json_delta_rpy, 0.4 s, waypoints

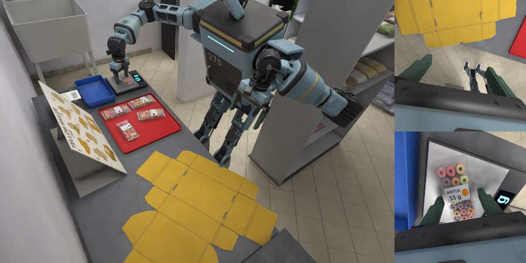R 448 -429 901, 0 0 -100, -90 -44 0, 70. L 337 356 1156, 21 -1 -98, -1 -100 1, 110. Base. Camera 916 718 1734, -48 -50 -72, -77 63 9

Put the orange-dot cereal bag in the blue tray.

{"right": {"position": {"x": -0.1, "y": 0.7, "z": 0.7}, "grip": 0.68}, "left": {"position": {"x": 0.1, "y": -0.2, "z": 0.2}}, "base": {"forward": 0.0, "left": -0.1, "turn_left": 0.0}}
